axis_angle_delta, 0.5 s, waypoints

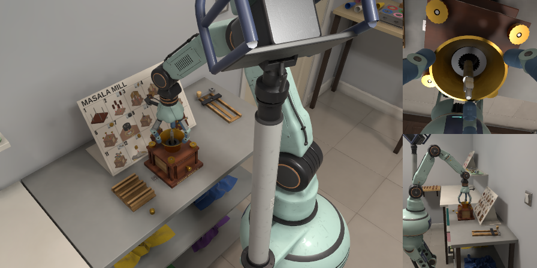R 419 75 162, -1 -2 -100, -25 -97 2, 83, tips 0 -50 147, 43 24 146, -43 25 147. Base. Camera -315 669 1049, 51 -52 -68, -70 -72 2

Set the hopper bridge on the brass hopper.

position: 0.1 -0.1 0.5; rotation: -0.39 0.37 -0.84 0.3; gripper: 9.2; thumb: 0.0 -0.1 0.0; index: 0.1 0.1 0.0; middle: 0.0 0.0 0.0
base: 0.0 0.0 0.0
